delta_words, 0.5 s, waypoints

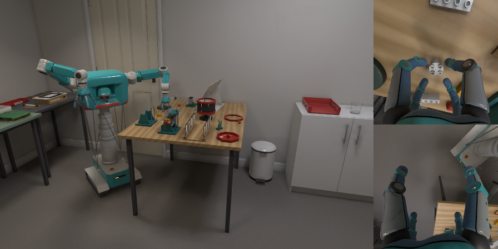R -728 489 1757, -1 100 0, 81 0 59, 126, tips 0 -73 123, 72 0 123, 0 72 123, -72 0 123. L -192 677 2252, 1 100 0, 82 -1 -58, 50, tips 0 32 123, 31 0 123, 0 -32 123, -31 0 123. Base. Camera 714, 0 34 94, 100 0 0

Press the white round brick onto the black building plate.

R right 0t500500500i500500500m500500500r500500500 L down 19 tipaway 0 open 1t500500500i500500500m500500500r500500500 B500500500
